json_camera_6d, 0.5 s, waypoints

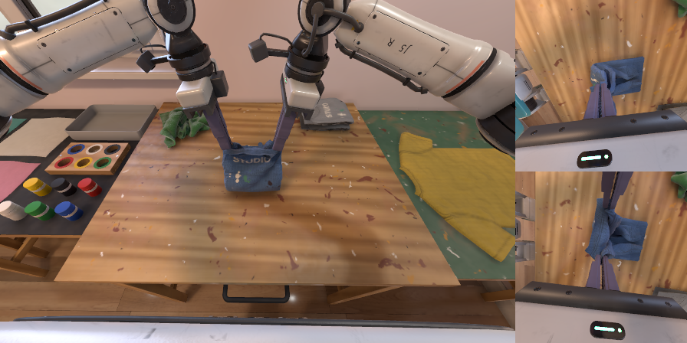R 51 -68 456, -16 62 77, 1 -77 63, 4. L -79 -70 455, 17 62 76, 1 -77 63, 3. Base. Camera 1304, 0 -63 -77
{"right": {"position": [0.051, -0.068, 0.456], "rotation": [-0.986, -0.114, -0.118, 0.014, -0.775, 0.632], "gripper": 0.004}, "left": {"position": [-0.079, -0.070, 0.455], "rotation": [-0.985, 0.104, 0.138, 0.007, -0.774, 0.633], "gripper": 0.003}, "base": [0.000, 0.000, 0.000]}

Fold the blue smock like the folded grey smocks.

{"right": {"position": [0.050, -0.065, 0.449], "rotation": [-0.986, -0.113, -0.120, 0.012, -0.774, 0.633], "gripper": 0.006}, "left": {"position": [-0.079, -0.067, 0.448], "rotation": [-0.985, 0.106, 0.136, 0.004, -0.775, 0.632], "gripper": 0.001}, "base": [0.000, 0.000, 0.000]}
